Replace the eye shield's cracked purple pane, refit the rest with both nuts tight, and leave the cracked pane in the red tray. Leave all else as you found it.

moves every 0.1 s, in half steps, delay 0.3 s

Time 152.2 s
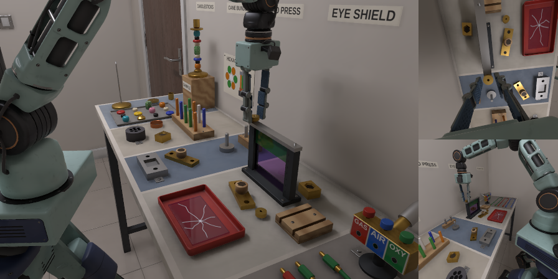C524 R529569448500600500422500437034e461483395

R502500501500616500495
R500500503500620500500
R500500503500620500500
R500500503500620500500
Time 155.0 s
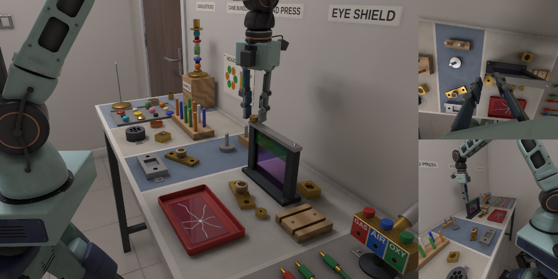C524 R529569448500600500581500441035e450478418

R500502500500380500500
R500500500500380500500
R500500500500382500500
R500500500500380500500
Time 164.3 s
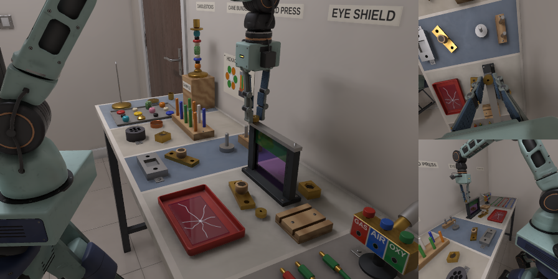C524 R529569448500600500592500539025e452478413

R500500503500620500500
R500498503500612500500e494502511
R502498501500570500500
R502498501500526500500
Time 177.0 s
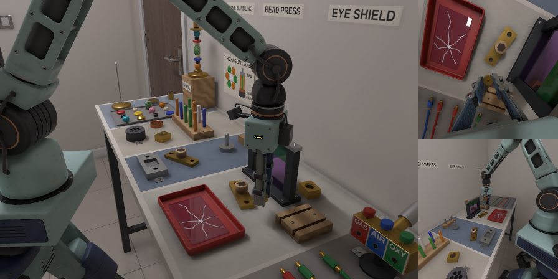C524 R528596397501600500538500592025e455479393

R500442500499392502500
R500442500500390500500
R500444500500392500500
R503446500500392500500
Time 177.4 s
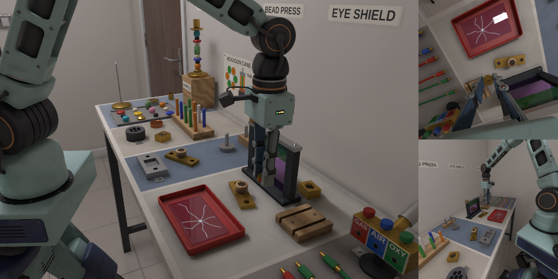C524 R527583397500600500460500591025e449476389

R506450505500390500500
R509456508500392500500
R515462510500392500500
R520468514500392500500
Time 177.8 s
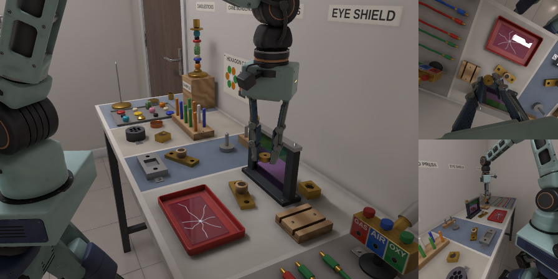C524 R528571397500600500406500534025e445474385

R525476517500390500500
R529484521500392500500e534524476
R538492526500392500500
R544498528500392500500
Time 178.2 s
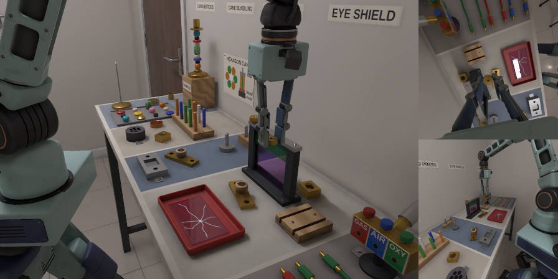C524 R531563400500600500411500454025e447475382

R546502532501394498500
R543504532500402497500
R534512525500422497500
R523522516500444500500
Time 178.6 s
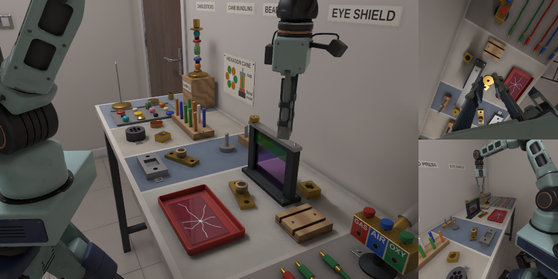C524 R540561405499600500472500404025e456482378

R511524509500470500500
R503522503
R500512500
hold
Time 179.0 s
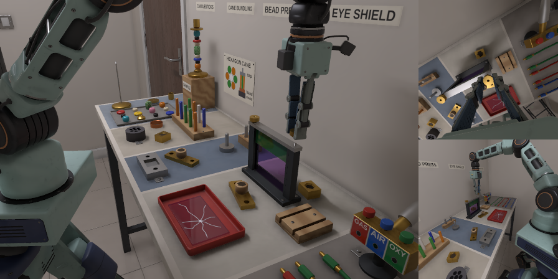C524 R547565410499600500524500403025e465489378

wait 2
R498502499
R498506499
R498508499
R500508500
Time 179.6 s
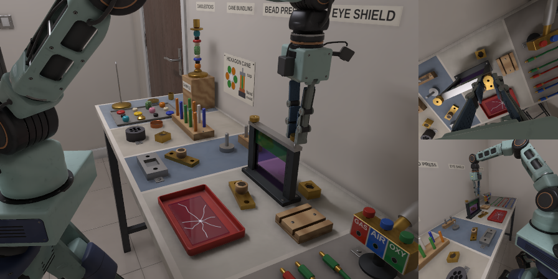C524 R547567410500600500525500403025e466490378

R500508500
R500508500501504498500
R500504500500522500500
R500504500500546500500
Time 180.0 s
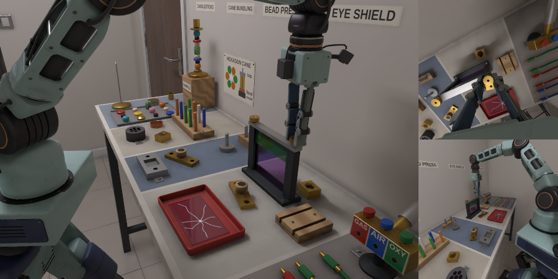C524 R547569410500600500525500403025e466490377

R500504500502578501500
R500504500502604501500
R500502500499616502500
R500502500499620502500
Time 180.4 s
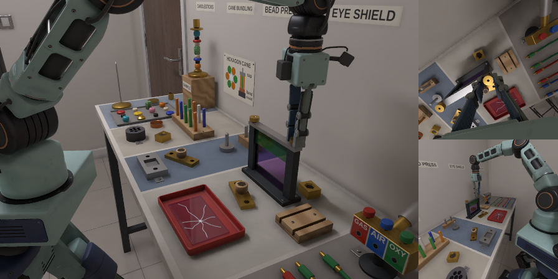C524 R547569410501600500508500400025e465490378

R500502500500618500500
R500502500500618500500
R500502500500618500500
R500502500500618500500
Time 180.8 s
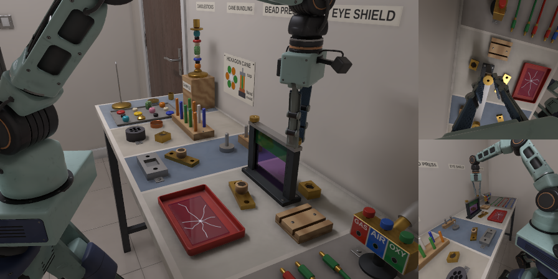C524 R547569410500600500432500426025e464487383

R500502500499618502500
R500502500502618501500
R500502500502618501500e497496516
R500502500500618500500
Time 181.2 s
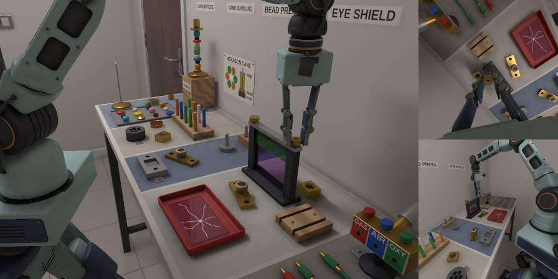C524 R547569410501600500400501506025e462485389

R500502500499618502500
R500500500500618500500
R500500500500618500500
R500500500500618500500
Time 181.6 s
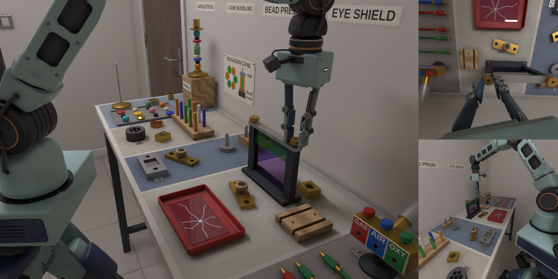C524 R547569410501600500441500581025e462484393

R500500500500618500500
R500500500500618500500
R500500500500616500500
R500500500500616500500
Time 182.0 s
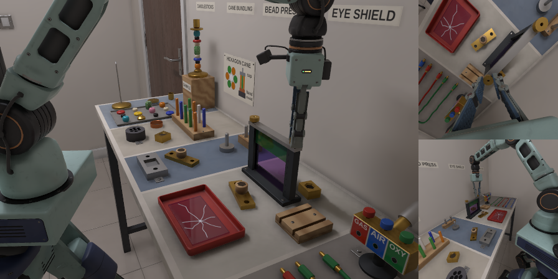C524 R547569410500600500525500597025e461483399

R500500500500618500500
R500500500500618500500
R500500500500618500500
R500500500500618500500e499502514
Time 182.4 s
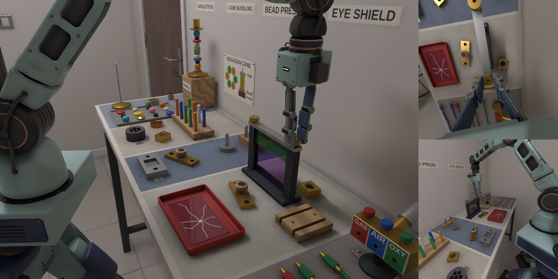C524 R547569410500600500591500542025e461483404

R500500500500618500500
R500498500500618500500
R500498500500618500500
R502498501500610500500
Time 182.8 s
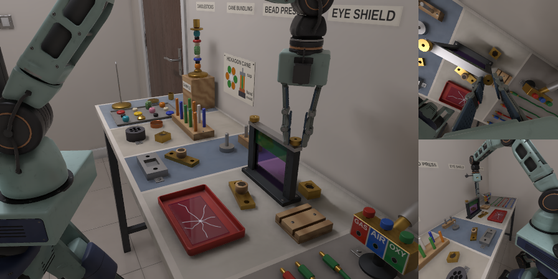C524 R547569410500600500590500456025e460484408

R502496501500568500500
R500494500498526499500
R500492500
R500490500
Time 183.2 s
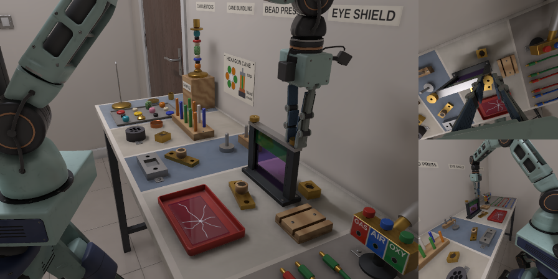C524 R547569410500600500526500403025e460484412

hold
hold
R498498499
hold
hold
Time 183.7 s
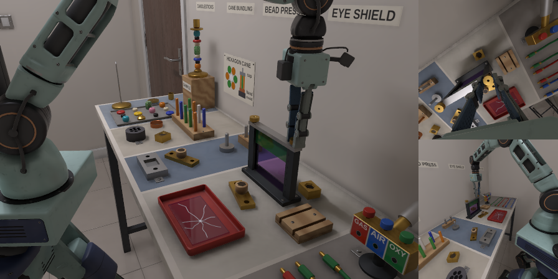C524 R547569410500600500514500401025e460484413

hold
R500500500
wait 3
R500494500500496500510
R500492500500484500500
R500490500500444500500
